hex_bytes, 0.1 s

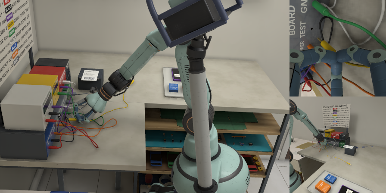R -237 802 1142, -68 71 -17, 73 66 -19, 0, tips 0 -9 133, 7 1 135, -7 1 135. Base. Camera 1683, 3 51 86, 100 -6 0

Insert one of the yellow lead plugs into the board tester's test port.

7F77CD80783183883CFFF8008008007F37F97F3800800800800800800
